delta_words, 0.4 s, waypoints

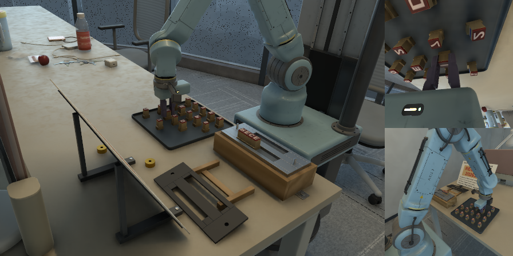R -61 431 856, 1 100 0, -81 1 -58, 17. Camera 1211, 2 49 87, 100 -5 0

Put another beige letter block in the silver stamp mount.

R right 6 up 68 near 7 close 8
